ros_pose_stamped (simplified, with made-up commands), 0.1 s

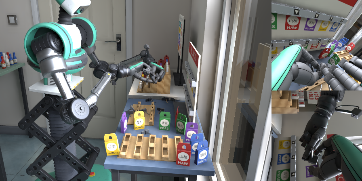R 467 87 197, 89 -6 -45, 29 84 46, 17, tips 15 24 124, 15 70 126, 6 44 74, -10 40 66, -21 39 60. L 484 104 174, -19 -81 -55, -98 19 6, 0, tips 14 -36 124, 17 -52 126, 6 -45 62, -10 -43 56, -22 -42 51. Base. Camera 528 -1213 583, -11 94 -33, 99 11 0
right_pose: {position: {x: 0.4666, y: 0.0868, z: 0.1971}, orientation: {x: 0.255, y: 0.812, z: 0.121, w: 0.510}}
right_gripper: {position: 0.0174}
right_thumb: {thumb_x: 0.0154, thumb_y: 0.0243, thumb_z: 0.1245}
right_index: {index_x: 0.0154, index_y: 0.0696, index_z: 0.1255}
right_middle: {middle_x: 0.0062, middle_y: 0.0437, middle_z: 0.0744}
right_ring: {ring_x: -0.0097, ring_y: 0.0401, ring_z: 0.0662}
right_little: {little_x: -0.0215, little_y: 0.0391, little_z: 0.0596}
left_pose: {position: {x: 0.4844, y: 0.1042, z: 0.1741}, orientation: {x: 0.571, y: -0.671, z: 0.281, w: 0.381}}
left_gripper: {position: 0.0000}
left_thumb: {thumb_x: 0.0145, thumb_y: -0.0365, thumb_z: 0.1241}
left_index: {index_x: 0.0166, index_y: -0.0516, index_z: 0.1257}
left_middle: {middle_x: 0.0062, middle_y: -0.0449, middle_z: 0.0623}
left_ring: {ring_x: -0.0101, ring_y: -0.0429, ring_z: 0.0556}
left_little: {little_x: -0.0221, little_y: -0.0421, little_z: 0.0510}
base: {forward: 0.0000, left: 0.0000, turn_left: 0.000}

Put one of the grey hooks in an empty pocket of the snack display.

right_pose: {position: {x: 0.4668, y: 0.0867, z: 0.1970}, orientation: {x: 0.255, y: 0.813, z: 0.121, w: 0.510}}
right_gripper: {position: 0.0115}
right_thumb: {thumb_x: 0.0154, thumb_y: 0.0303, thumb_z: 0.1245}
right_index: {index_x: 0.0154, index_y: 0.0636, index_z: 0.1255}
right_middle: {middle_x: 0.0061, middle_y: 0.0435, middle_z: 0.0740}
right_little: {little_x: -0.0214, little_y: 0.0391, little_z: 0.0597}
left_pose: {position: {x: 0.4846, y: 0.1041, z: 0.1740}, orientation: {x: 0.571, y: -0.671, z: 0.281, w: 0.381}}
left_thumb: {thumb_x: 0.0159, thumb_y: -0.0461, thumb_z: 0.1211}
left_index: {index_x: 0.0181, index_y: -0.0416, index_z: 0.1223}
left_middle: {middle_x: 0.0062, middle_y: -0.0445, middle_z: 0.0626}
left_ring: {ring_x: -0.0104, ring_y: -0.0423, ring_z: 0.0558}
left_little: {little_x: -0.0216, little_y: -0.0417, little_z: 0.0511}
base: {forward: 0.0001, left: 0.0001, turn_left: 0.000}
